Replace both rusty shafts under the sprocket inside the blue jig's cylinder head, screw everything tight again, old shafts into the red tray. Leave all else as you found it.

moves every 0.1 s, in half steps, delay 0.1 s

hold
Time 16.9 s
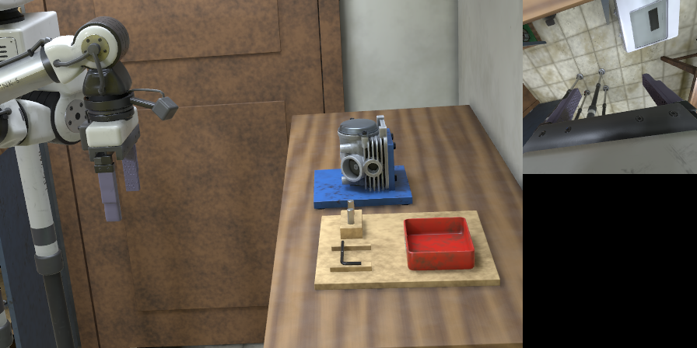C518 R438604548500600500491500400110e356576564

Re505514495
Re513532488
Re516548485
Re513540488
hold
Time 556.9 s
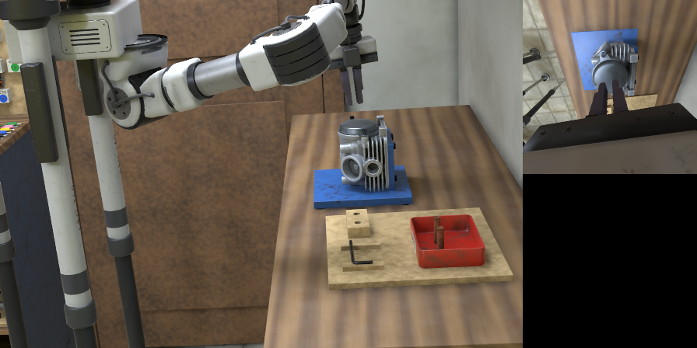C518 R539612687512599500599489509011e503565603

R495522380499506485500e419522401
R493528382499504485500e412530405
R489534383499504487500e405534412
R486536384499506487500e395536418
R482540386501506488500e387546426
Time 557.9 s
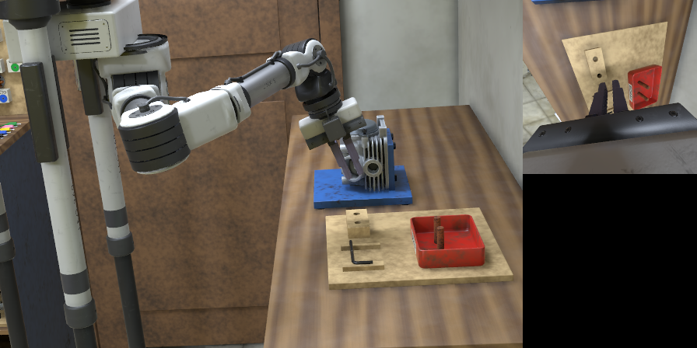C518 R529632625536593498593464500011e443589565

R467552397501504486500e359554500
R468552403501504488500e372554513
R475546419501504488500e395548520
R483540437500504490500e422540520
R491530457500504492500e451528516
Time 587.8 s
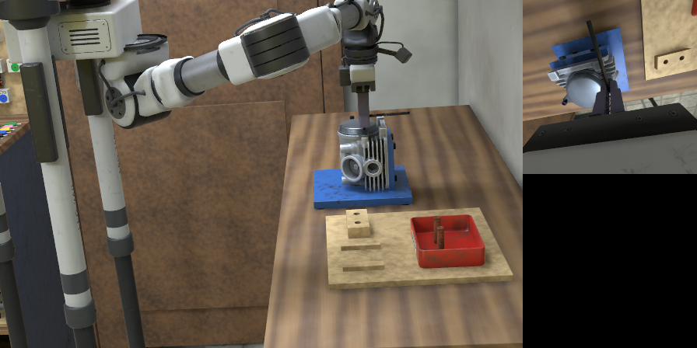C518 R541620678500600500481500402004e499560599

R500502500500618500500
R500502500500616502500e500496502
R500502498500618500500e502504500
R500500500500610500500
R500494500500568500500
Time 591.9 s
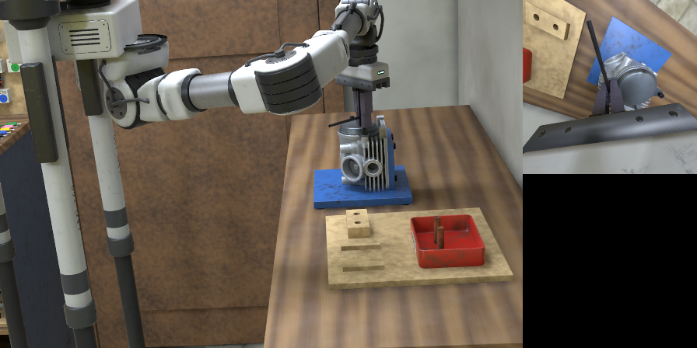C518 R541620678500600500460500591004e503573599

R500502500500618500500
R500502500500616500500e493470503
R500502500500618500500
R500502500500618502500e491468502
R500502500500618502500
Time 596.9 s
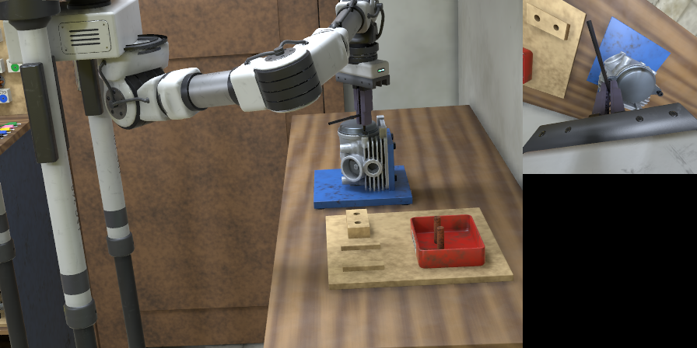C518 R541619678500600500440500580004e503574599

R500508500
R500506500
hold
hold
R500502500500550500500e497490497
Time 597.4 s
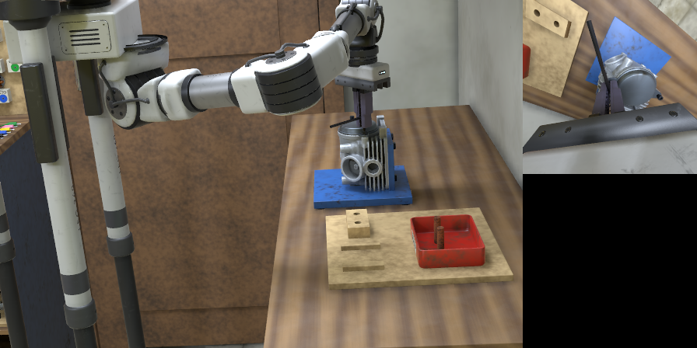C518 R541621678500600500438500579004e503575599

R500502500500598500500e494476499
R500502500500616500500
R500502500500618500500e493470503
R500502500500618500500
R500502500500618500500e493468505
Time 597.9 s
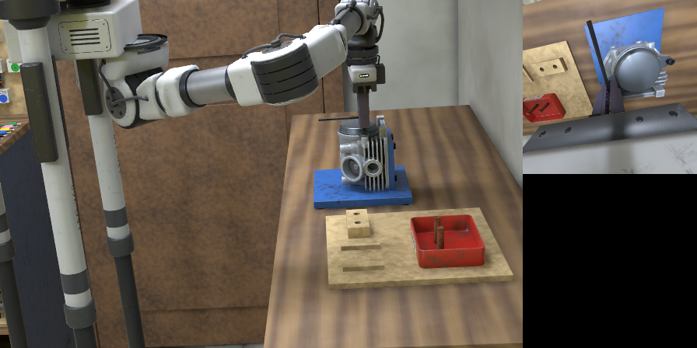C518 R541621678500600500525500597004e501569599

R500502500500618502500
R500502500500618502500e491466504
R500502500500618500500
R500502500500618500500e495484503
R500502500500616500500e500496502
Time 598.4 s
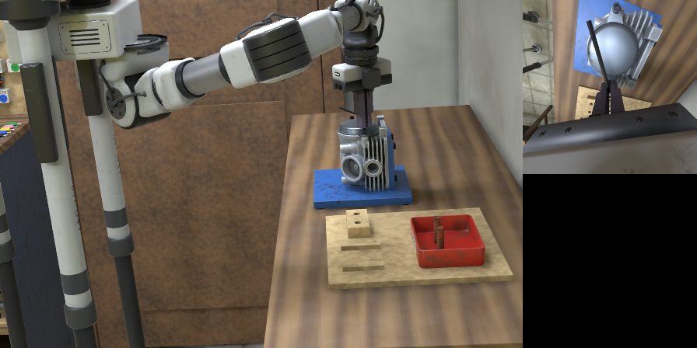C518 R541621678500600500595500532004e499562599

R500502500500616500500
R500502500500618500500e502504500
R500502500500618500500
R500502500502618500500e502506500
R500502498502618500500
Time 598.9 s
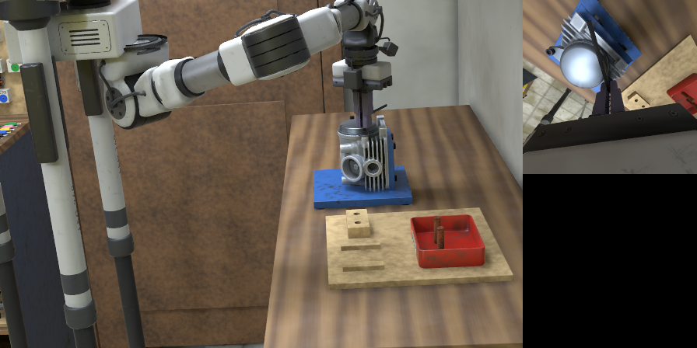C518 R541621678500600500572500430004e499560600

R500502498500618500500e498494500
R500502498500618502500e502508498
R500502500500618500500
R500502498500618500500e502508498
R500502498500618500500
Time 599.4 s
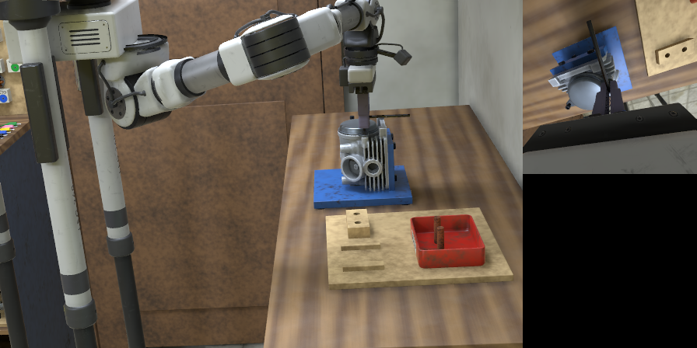C518 R541621678500600500470500405004e499560600

R500502498500618500500e498496500
R500502500500618500500e502506500
R500500500500610500500
R500494500500568500500
R500488500500516500500
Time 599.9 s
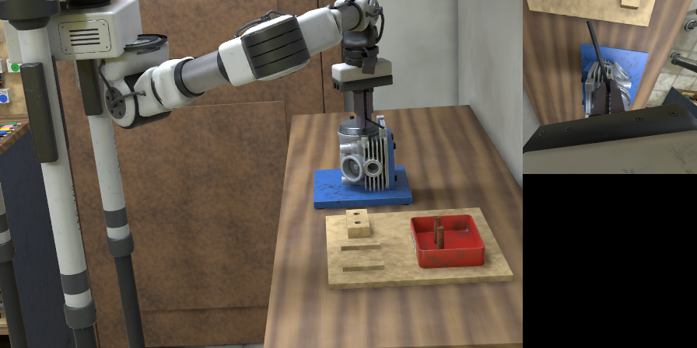C518 R541621678500600501401500488004e499560599

R500490498500456500500
R500496498500408500500e509526498
R502500500500386500500
R500500502498382500500e512532501
R500500502500382500500e506514501
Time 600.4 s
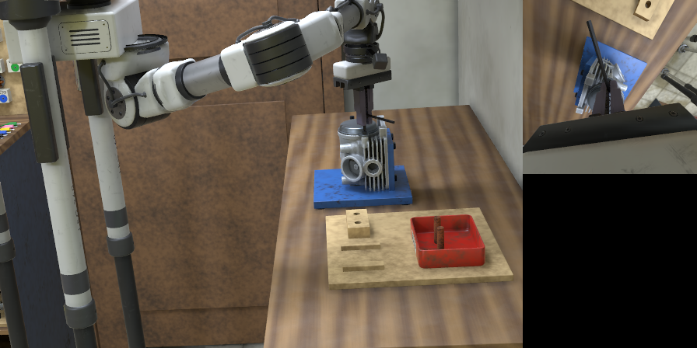C518 R542619678500600501420500439004e500565599

R500500500500382500500
R500500500500384500500e506522499
R500502500500382500500
R500500500500382500500e508524502
R500500502500382500500
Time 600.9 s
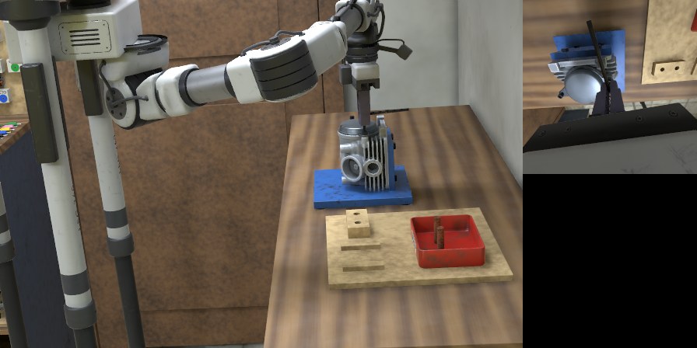C518 R542619678500600500518501402004e502571599

R500500502500382498500e507522504
R500500500500382500500
R500500500500384500500e500498500
R500500500500384500500e498490500
R500500500500382498500e500502500
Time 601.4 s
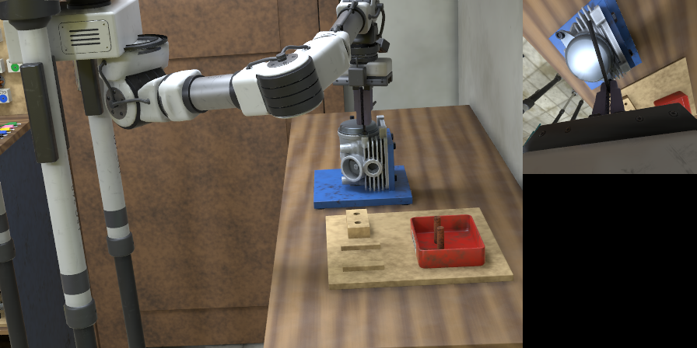C518 R542619678499600500598501482004e503575599

R500500500500382500500e502508500
R500500500500382500500e498492500
R500500500500382500500e498492500
R498500500500382500500
R500500500500382500500e498498498
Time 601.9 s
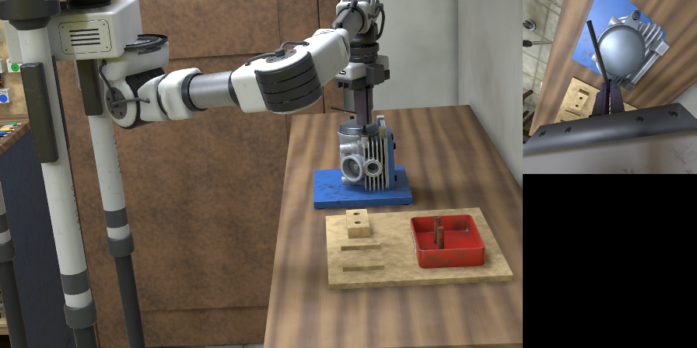C518 R541619678499600500569500573004e503575599

R500500500500382500500e497490497
R500498500500382500500e500506498
R500500500502382500500e504520501
R500500500502392500500
R500502500500432500500
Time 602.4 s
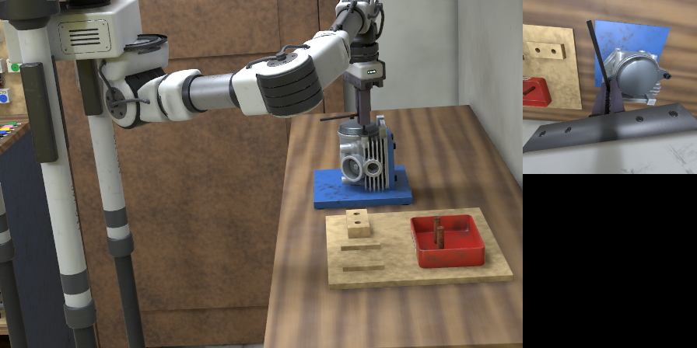C518 R541619678499600500466500594004e504577599

R500504500
R500508500500496500500
R500510500
hold
hold
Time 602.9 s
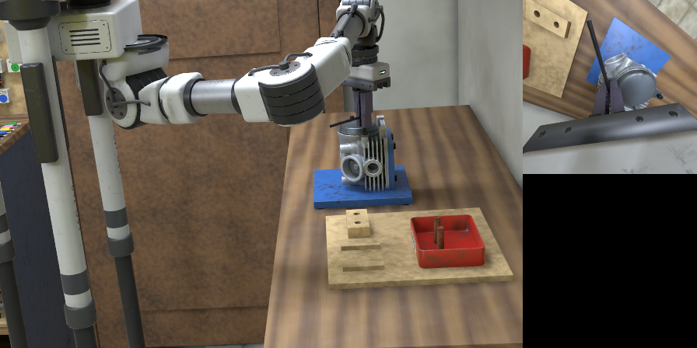C518 R541621678499600500439499579004e504580599

hold
R500502500500546500500e497488497
R500502500500592500500
R500502500500610500500e494474499
R500502500500610500500
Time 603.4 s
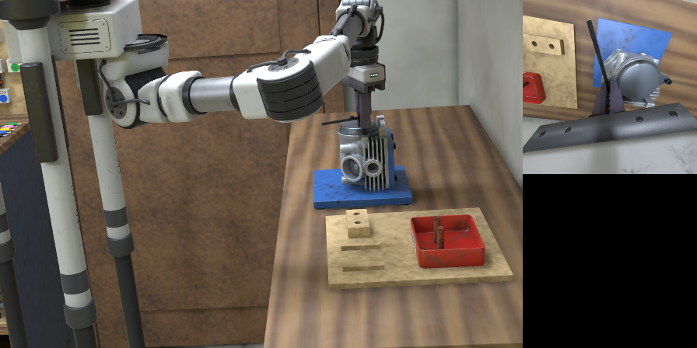C518 R541621678500600500489499599004e503577599

R500502500500610500500e494476499
R500502500500610502500
R500502500500610502500e495472503
R500502500500610500500
R500502500500610500500e493472503
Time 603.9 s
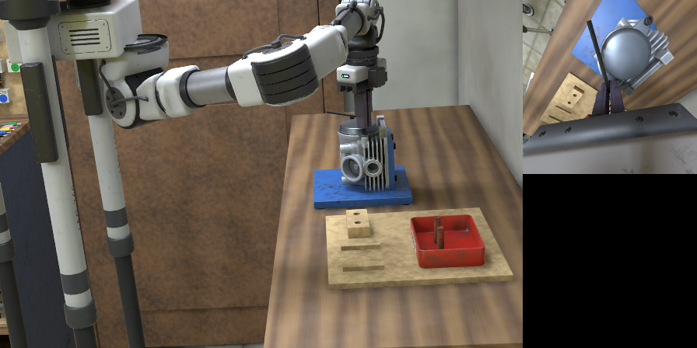C518 R541621678500600501580500561004e502570598

R500502500500610502500
R500502500500610502500e493468505
R500502500500610500500
R500502500500612500500e491468504
R500502500500604500500
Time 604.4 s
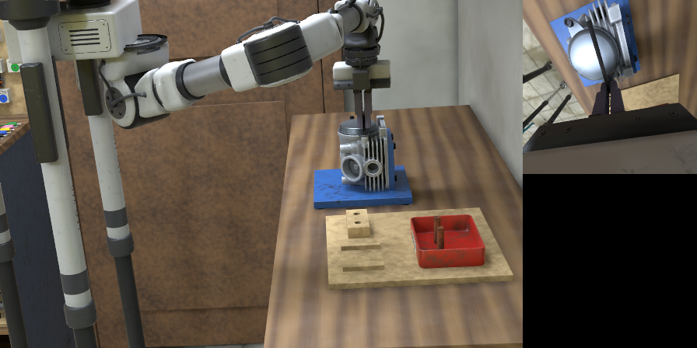C518 R541621678500600501593500462004e499562599

R500502500500564502500
R500502500500522502500
R500502500500504500500
hold
hold
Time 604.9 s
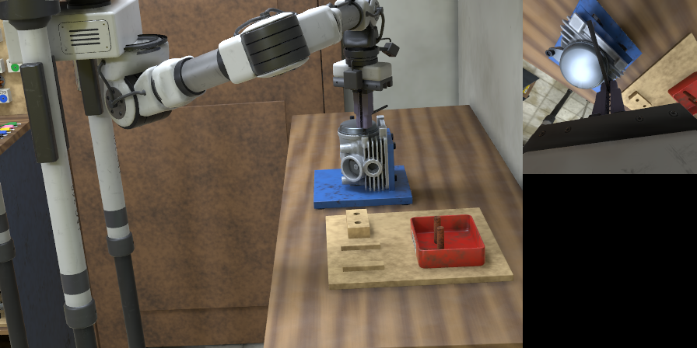C518 R541621678500600500578500437004e499560600

R500502500500498500510
R500502500500498500507
hold
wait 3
R503498503498500502500
R515496518490500506500e524486538
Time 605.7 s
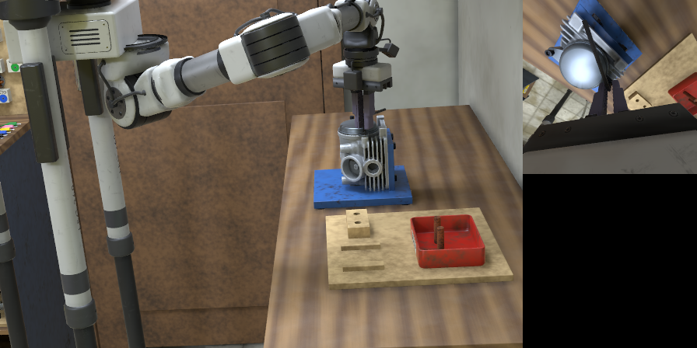C518 R541621678500600500578500437011e499560600

R527494537485500511500e544484571
R538492551490500510500e547494576
R543492554e541504566
R539498547e531506554
R532502540
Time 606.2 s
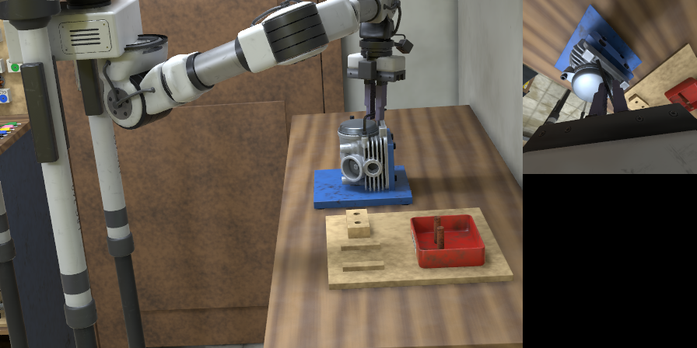C518 R549619688493599493578501437011e508558615

R519504525
hold
hold
hold
R500500500500500500489
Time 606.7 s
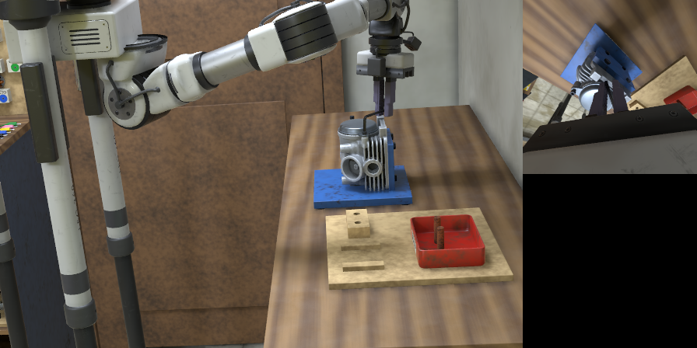C518 R554620693493600493578501437011e512560621

hold
hold
hold
hold
hold
R500498498500502498500
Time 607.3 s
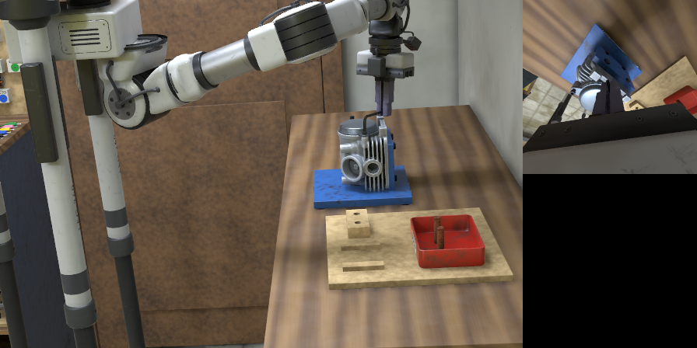C518 R554620693493600493578501437004e512560621

R506494493505512495500
R511490486510524492500
R514492485508530493500
R514498483500532498500e495506487
R512500482498532500500e502518490
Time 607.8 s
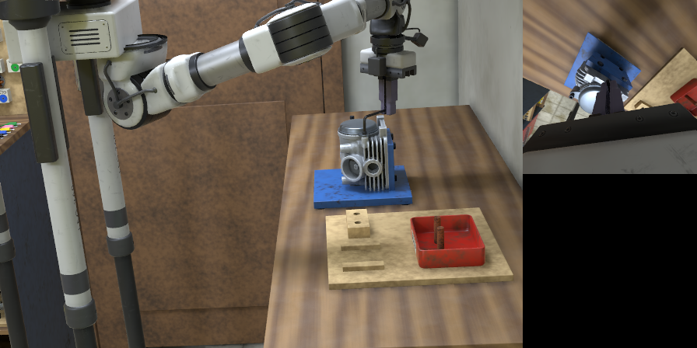C518 R556618690498600499565501424004e510559616

R512500482500532500500
R510500482500532500500
R510500482498530500500
R507500487498520500500
hold
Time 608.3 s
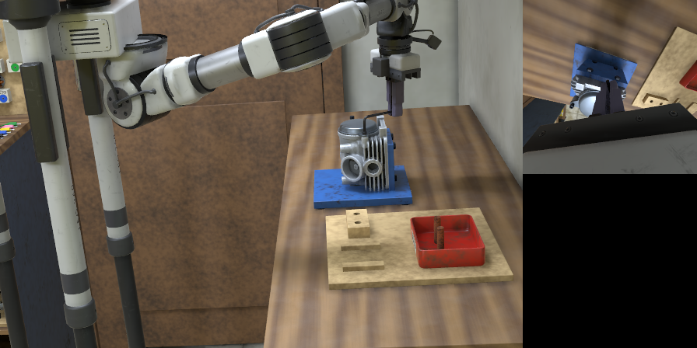C518 R559618686498600500543501410004e509562614

hold
hold
R504502491498514502500
R506502483498526502500
R507502479498530502500
R507502477498532502500e492490492
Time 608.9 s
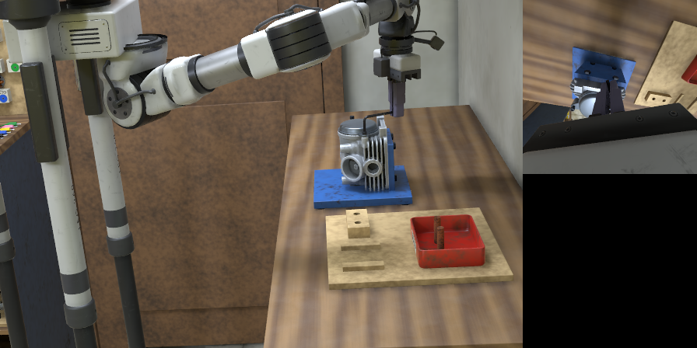C518 R559618685497600500535501406004e508562613

R505502477498532502500e490488492
R505502477498532502500e490492490
R504502480498522502500e493492494
Re497496497
hold
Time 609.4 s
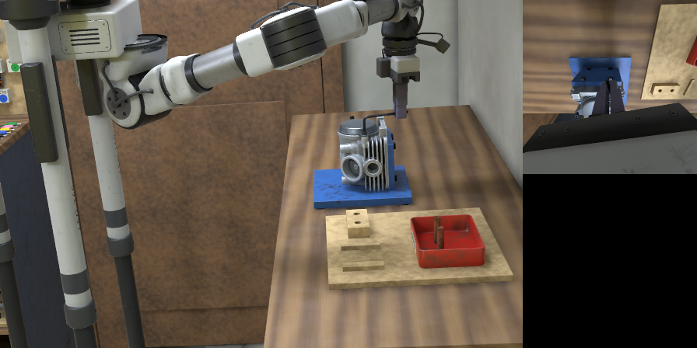C518 R560618681497600501514501401004e506560611

hold
R503504488498512502500
R503504484498516502500
hold
hold
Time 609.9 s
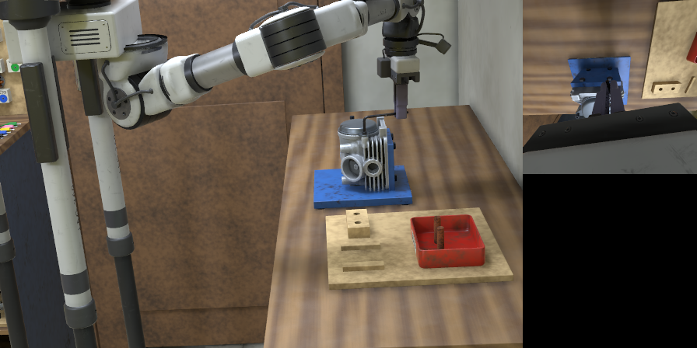C518 R560618680497600501509501400004e506560610

hold
R501504486498512500500
R501504484498516500500
R501504484496514501500
R501504484496510501500
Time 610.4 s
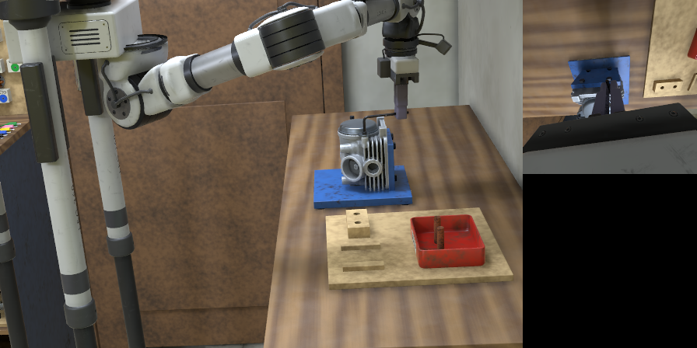C518 R560618680497600502505502400005e506560610

hold
hold
R502508502495482505500
R501510516496460509500
R499508516497470505500e516506522
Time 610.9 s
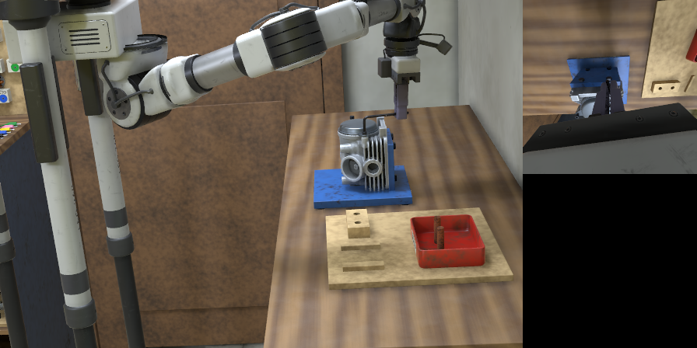C518 R560619681494600499518501402004e508562612

R500504508500488502500e504496509
Re500498502
hold
hold
hold
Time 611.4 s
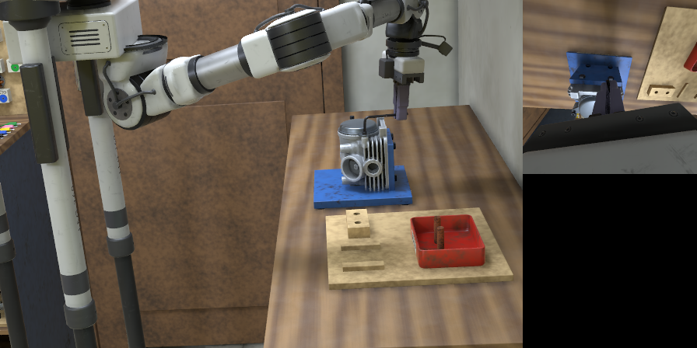C518 R560619682492600499523500403004e509561613

R500500500500500498510
R500500500500500498507
R500502500500500500500
hold
hold
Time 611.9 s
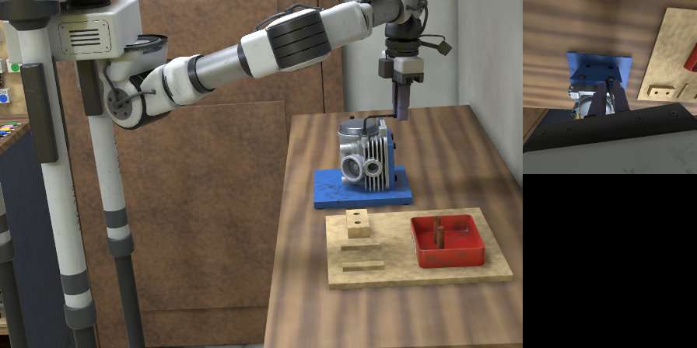C518 R560619682493600499524500403014e509561613

hold
R488500497500500502500
R469500493499500504500
R452500487499500504500
R438504484e475488466
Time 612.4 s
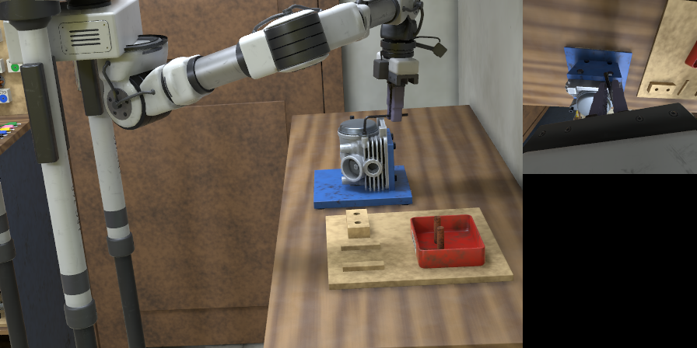C518 R554620681491600498524500403011e507561610

R436506484500500502500
R442506485
R459504491
R480502496
R496500499
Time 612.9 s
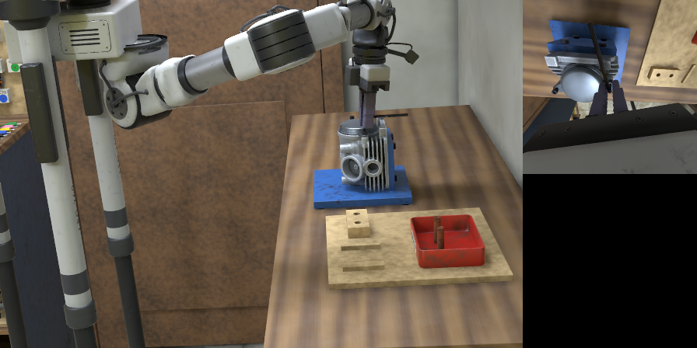C518 R542621678490600498523500403011e501559603

hold
hold
R500500500500500500489
hold
hold
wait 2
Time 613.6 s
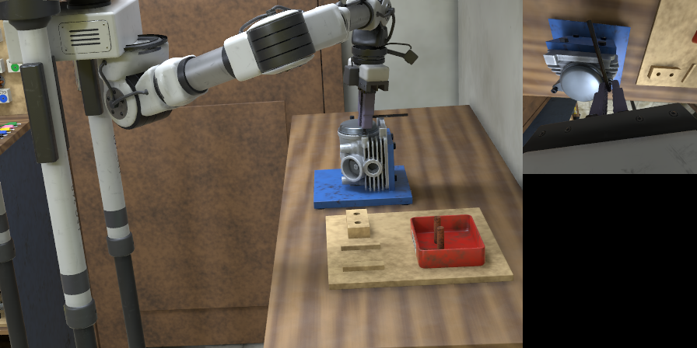C518 R542621678490599498523501403005e501560603

hold
hold
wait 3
R500498500502500490500e493508486
R498494500504500480500e488520473
R498488500503500484500
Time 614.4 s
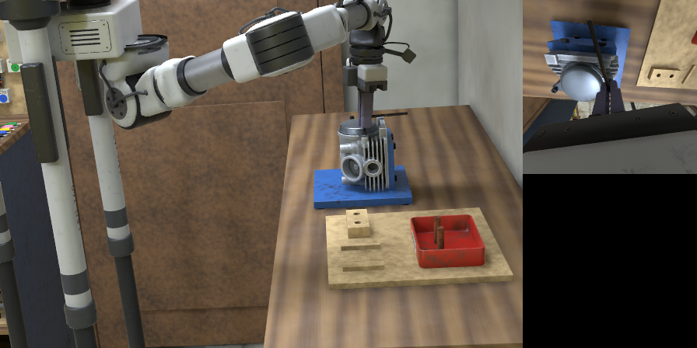C518 R541620678497600499524500403004e500561600

R500482500501492494500
R500476508500452500500
R498474518500410500500
R496480528500388500500e519512518
R495486534500384500500e519502525
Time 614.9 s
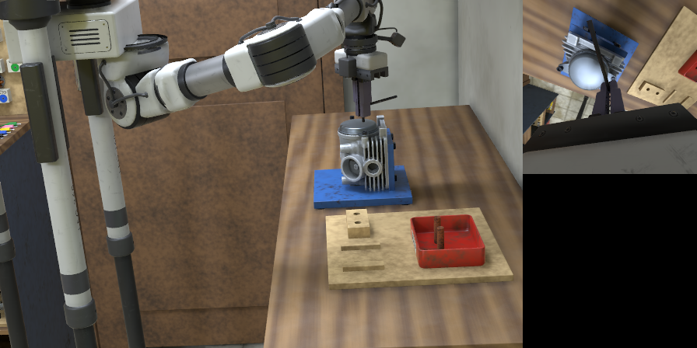C518 R541615681500600500564500423004e501564601

R496492538500384500500e525512528
R495498540500384500500e530526531
R495500544500384500500e530528533
R495500544500384500500e529524537
R493500543500384500500e527524537
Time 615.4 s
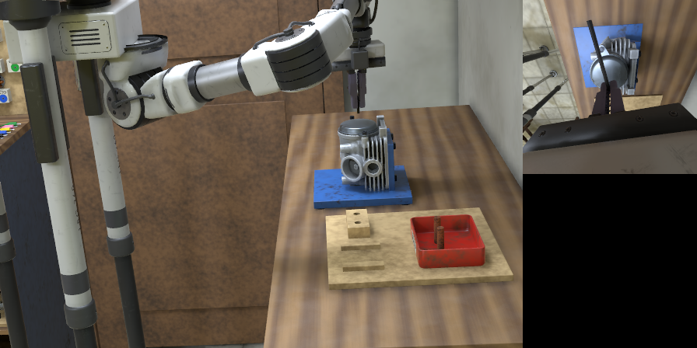C518 R540613693499600500595501532004e510570610

R495500542500384498500e523516536
R495502540500384500500e518508531
R494500536500384500500e511492525
R496500530500384500500e506484520
R497500522500392500500e508496520
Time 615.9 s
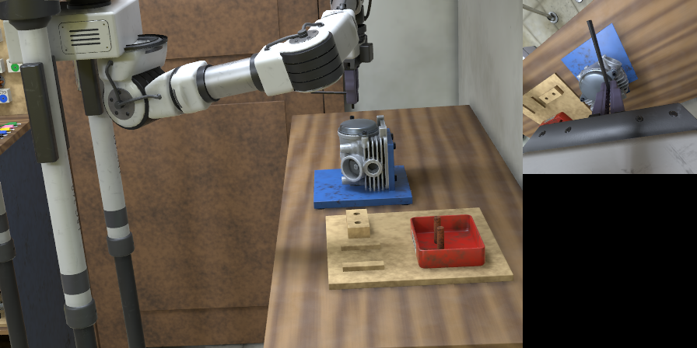C518 R539614702500600500526500596004e514571617

R497502512502432500500
R499502504502476500500
R500500500500496500500
hold
hold
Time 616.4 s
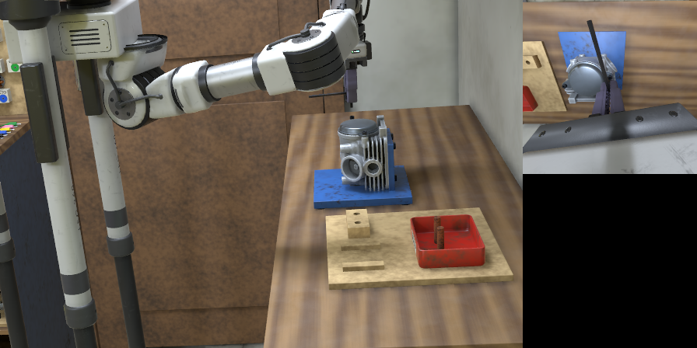C518 R538614705500600500485500599004e515571620

hold
hold
R500508500500488500500
R500518500500478500500
R500520500500476500500
R500516500500480500500
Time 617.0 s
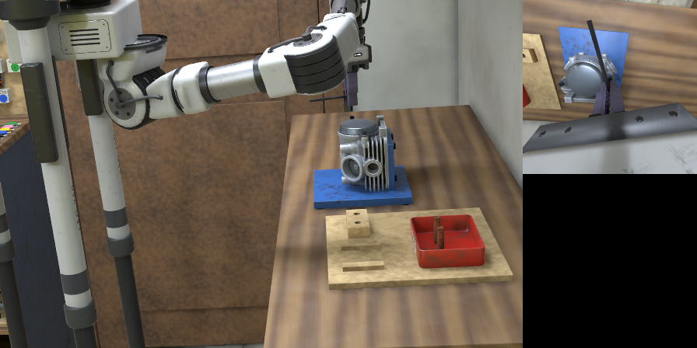C518 R538617705500600500473500596004e515574620

R500512500500488500500
R500508500
R500506500
R500504500
R500506500
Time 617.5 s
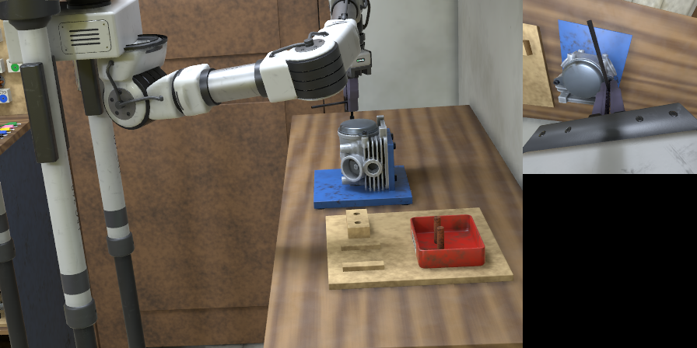C518 R538619705500600500468500595004e515576620

R500506500
hold
hold
R500502500500548500500e497486497
R500502500500596500500
